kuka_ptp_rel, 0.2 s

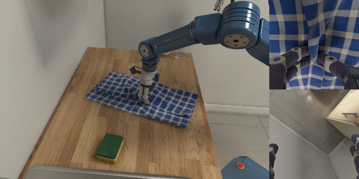R joints 111 4 3 3 -109 -91, 690 -255 227, -4 7 -100, 5 100 7, 126, tips 0 -75 146, 12 74 147, -12 74 147. L joints 143 45 84 -42 -56 105, 531 495 25, 0 0 -100, 34 -94 0, 11, tips 0 15 146, 12 -12 147, -12 -14 147. Torso joints 705. Camera -14 1048 646, 60 -53 -60, -65 -76 2

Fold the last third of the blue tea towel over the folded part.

R: PTP_REL {A1 0.03, A2 0.00, A3 0.06, A4 0.00, A5 0.03, A6 0.00}
L: GRIP(1.8)
L: SET_thumb({thumb_x 0.0, thumb_y -2.9, thumb_z 0.0})
L: SET_index({index_x 0.0, index_y 3.3, index_z 0.1})
L: SET_middle({middle_x 0.0, middle_y 2.8, middle_z 0.0})
